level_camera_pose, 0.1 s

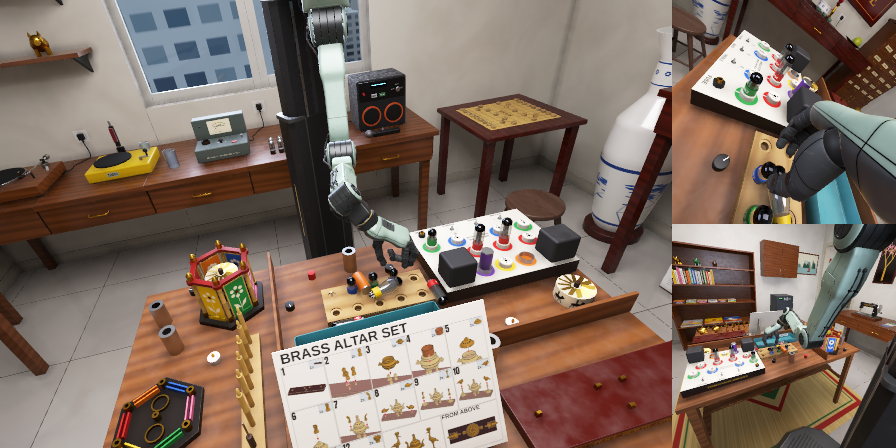R 98 709 819, 0 100 0, 99 0 -11, 42, tips 19 26 149, 31 86 150, 8 87 150, -13 48 80. Base. Camera 818, -6 56 82, 99 10 0
R524677455500600500599500489042t500500500i500500500m500500500r500500500 B500500500

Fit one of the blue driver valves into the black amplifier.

R525678455500600500599500489042i500501501
